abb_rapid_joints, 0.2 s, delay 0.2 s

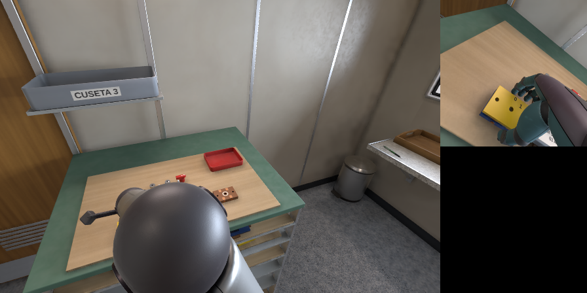R joints -55 25 -32 107 8 15 20, 527 243 37, 0 10 -100, 100 8 1, 73, tips 15 4 124, 21 89 125, 4 95 125, -12 90 122, -28 91 108. Torso joints 600. Base. Camera 26 125 626, 79 -29 -55, -34 -94 0
MoveAbsJ [-55.1,25.1,-32.0,106.7,7.8,15.0,20.3], vmax, fine, tool0;
g_MoveTo 73.1;
Set_thumb [15.0,4.1,124.2];
Set_index [21.3,89.5,125.3];
Set_middle [3.8,94.8,125.4];
Set_ring [-12.5,89.9,121.7];
Set_little [-27.6,91.5,108.4];
Set_torso [600.3];
Set_base [0.0,0.0,0.0];

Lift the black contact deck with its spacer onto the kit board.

MoveAbsJ [-46.7,22.1,-30.0,96.4,8.9,27.0,13.1], vmax, fine, tool0;
g_MoveTo 70.0;
Set_thumb [15.1,4.0,124.3];
Set_index [21.2,90.2,125.2];
Set_middle [3.8,90.1,125.3];
Set_ring [-12.4,90.2,121.7];
Set_little [-27.8,91.8,108.5];
Set_base [0.1,0.0,0.0];
